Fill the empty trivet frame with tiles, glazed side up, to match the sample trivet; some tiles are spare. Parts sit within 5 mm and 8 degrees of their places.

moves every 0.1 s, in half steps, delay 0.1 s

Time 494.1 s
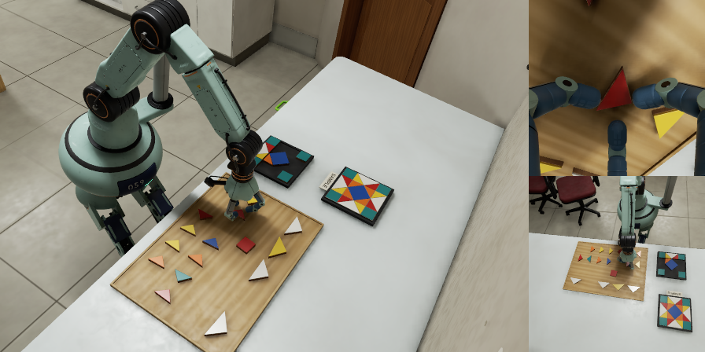C546 R505749461500600500551500586032t500476633i520512632m480512633e453622487

R499508502t500501500m501499500
R499518504t500503499i497498499m503497498
R499520502t500501500i499500500m500499500
R500516500t500503499i497498498m503498498
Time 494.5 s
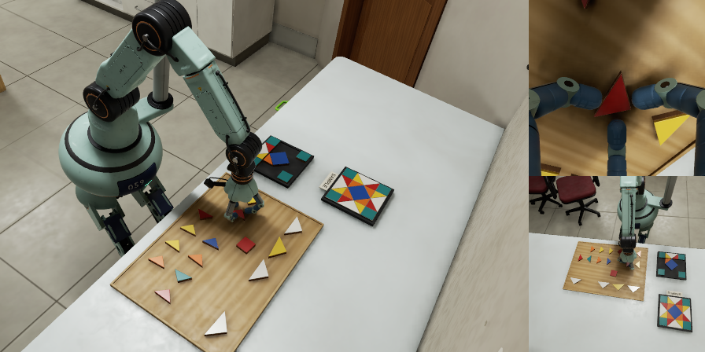C546 R504751462500600500552500586028t500478632i519511632m481511632e454623487

Rt500499500i500500501m500501500
Rt500502499i497498499m503499499
R500500500t500504498i494497497m506497497
Rt500500501i501500501m499500501
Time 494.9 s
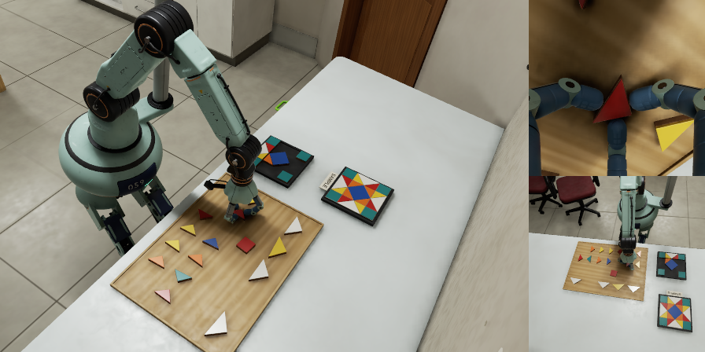C546 R504753462500600500552500586025t500479632i517510632m483510631e455623486

Rt500503502i498499502m502499502
hold
Rt500499500i500500501m500500501
Rt500502498i497498498m503498498
Rt500505496i493496495m506496495
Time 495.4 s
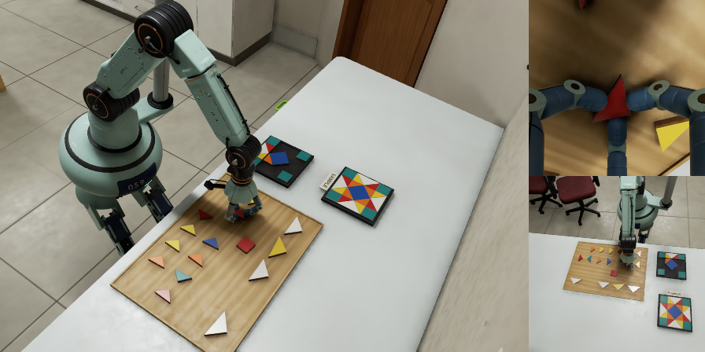C546 R504753462500600500552500586021t500481633i516509633m485509633e455623486

Rt500507496i491495494m508495494
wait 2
R500490500
R501478503500498500500
R505470515500490500500
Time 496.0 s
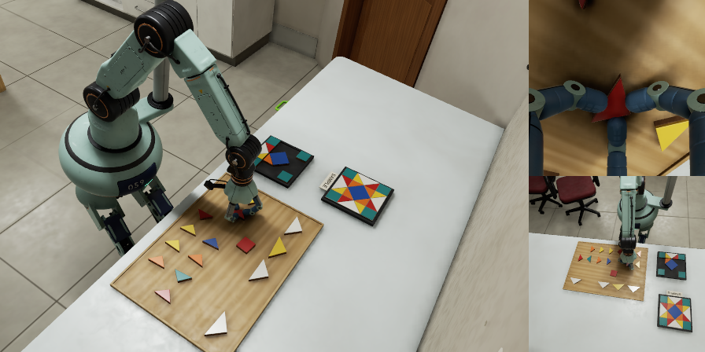C546 R504752462500600500552500586019t500482631i515508632m485509632e455623486

R510470530500482500500
R518476554500474500500
R526482574500468500500
R531490593500464500500
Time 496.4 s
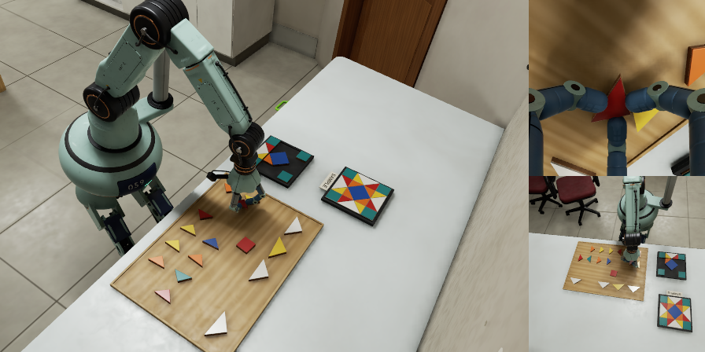C546 R507746468500600500541500591019t500482631i515509632m485509632e453620491

R534496607500464500500
R537500612502464501500
R537502612502464501500
R534502603502464501500
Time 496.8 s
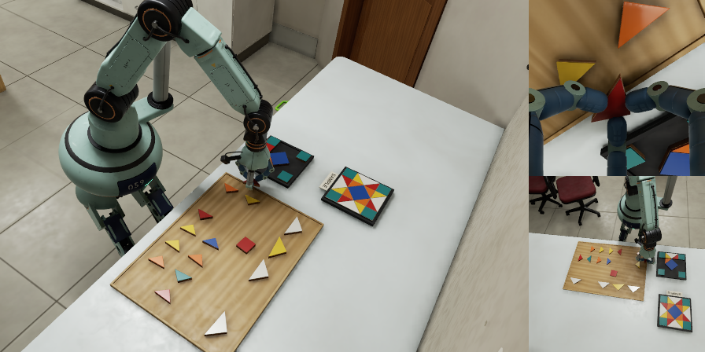C546 R514744490500600499515501599019t500482631i515509632m485509632e456619499

R529502588503464499500
R523508569503466499500
R517514551503472499500
R511514532502482501500
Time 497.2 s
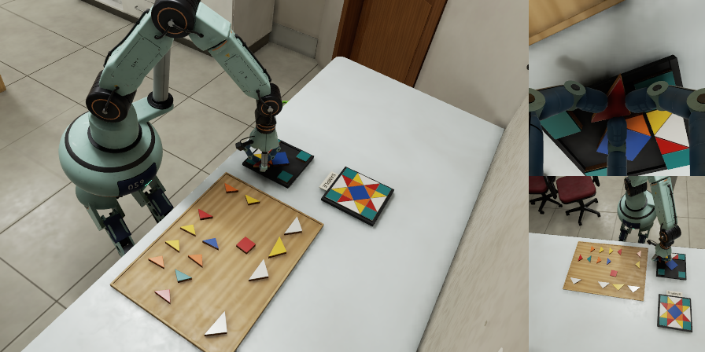C546 R520745510500600499488501599019t500482631i515509632m485509632e461621506

R504512517500490500500
hold
R500502500
hold
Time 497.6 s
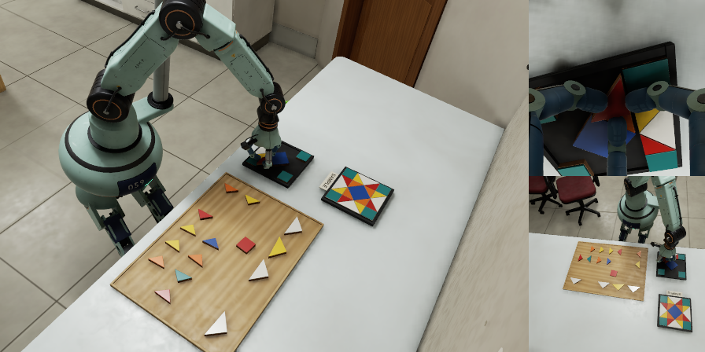C546 R522748514500600499478500598019t500482631i515509632m485509632e463622508

hold
R502502501
R502504501
R502508501
R500510500t500505498m508496495
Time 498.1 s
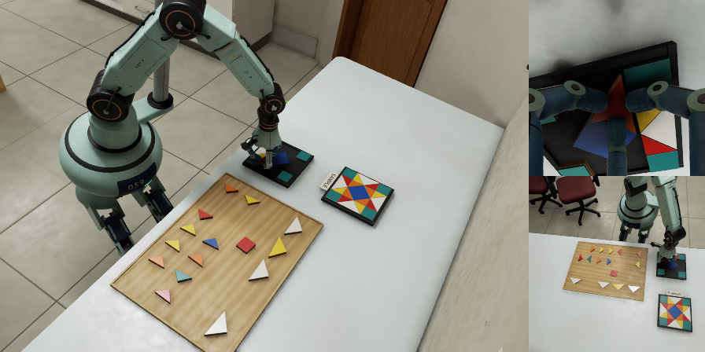C546 R522748514500600500479500598019t500482631i515509632m485509632e464623508

R497510501500498500500
R497506503
R499502502500498500500
hold
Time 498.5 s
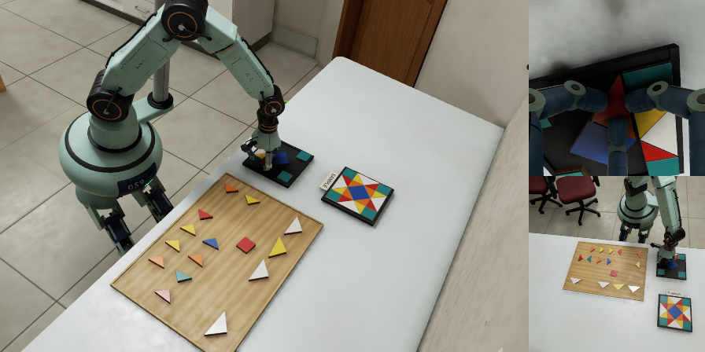C546 R522750515500600500478500597018t500482632i514509632m486509632e465624508

R500500500
hold
Rt500504498i494496496m505496496
Rt500501500i498499499m502499499
Rt500499500i501501500m499501500
Rt500497500i503502500m497502500
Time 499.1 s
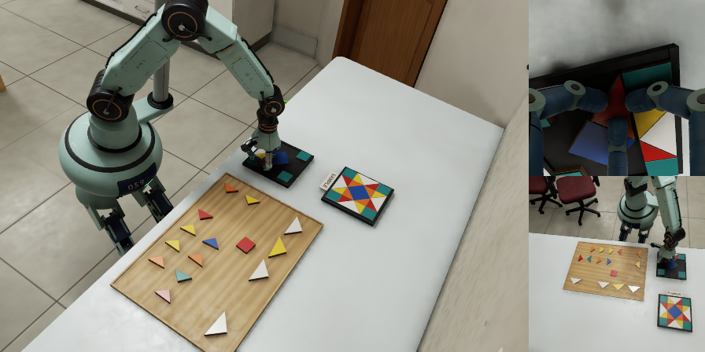C546 R522750515500600500477500597018t500482632i514509632m486509632e465624508

Rt500497500
Ri503501500m497501500
hold
Rm498500500
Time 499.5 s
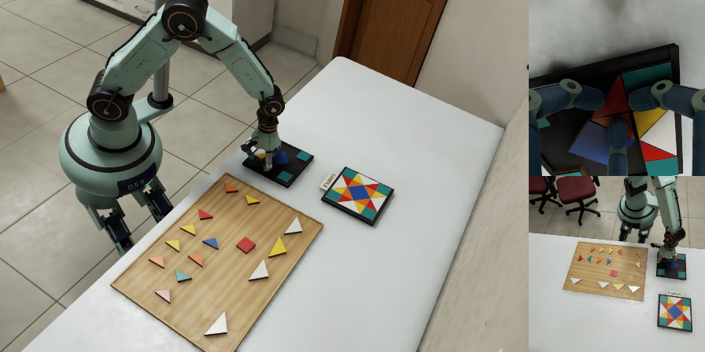C546 R522750515500600500477500597025t500479632i518510632m482511632e465624508

Rm499500501
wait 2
R500488500t500497500i503502500m498501500
R499474497
R490470486500504500500m498501500
R477474470500512500500
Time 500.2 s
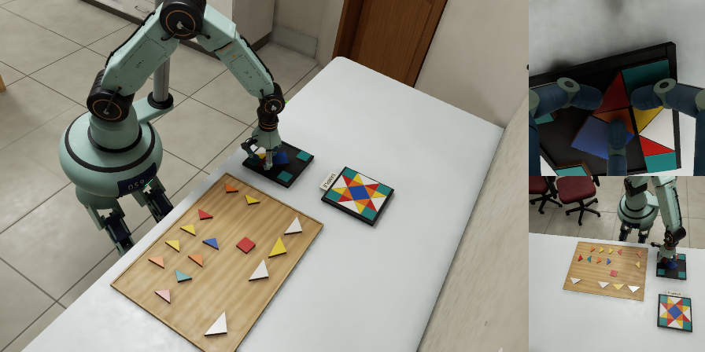C546 R522747515500600500477500597030t500477632i520512632m480511632e463622508

R462484447500516500500
R450494428500518500500
R441500413500518500500
R433500406500518500500
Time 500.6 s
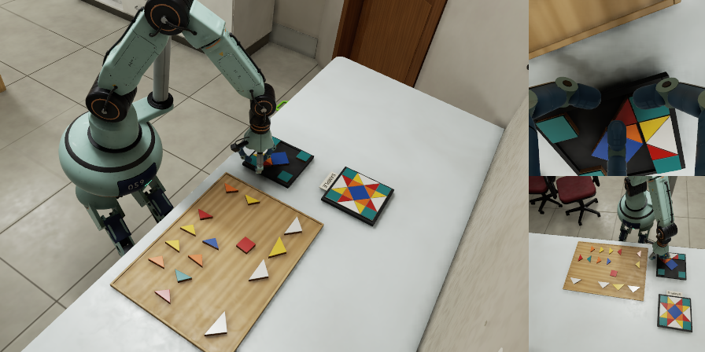C546 R514744504500600500488500599032t500476632i521512632m479512633e456618503

R430500403499518502500
R432498404499518502500
R432500404499518502500
R431500401497520501500
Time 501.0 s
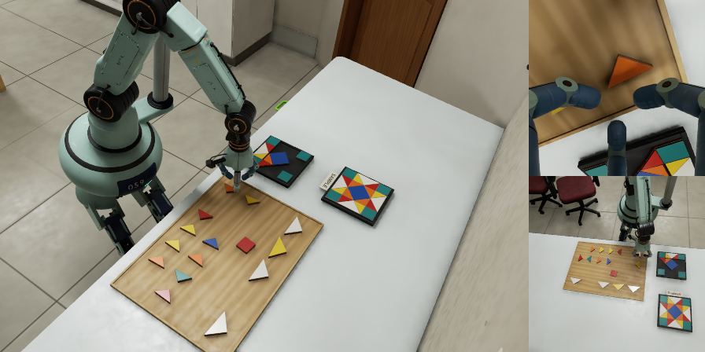C546 R499744483500600501501499600032t500476632i521512632m479512633e447614497

R431500401497520501500
R432500404499518502500
R431500401499518502500
R432500402497518501500
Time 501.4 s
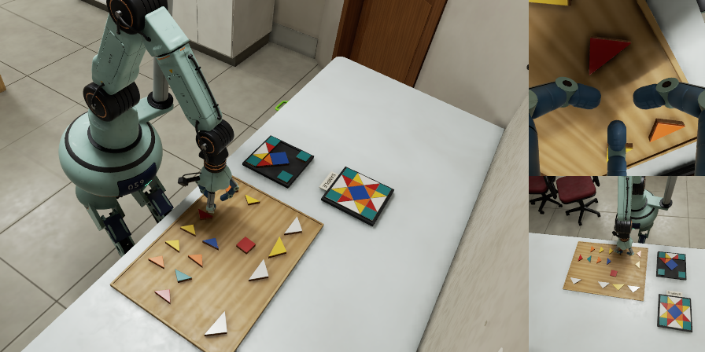C546 R484744462500600501516499599032t500476632i521512632m479512633e440613491

R430500403497518501500
R430500403499518502500
R431506401499518502500
R434510402497520501500
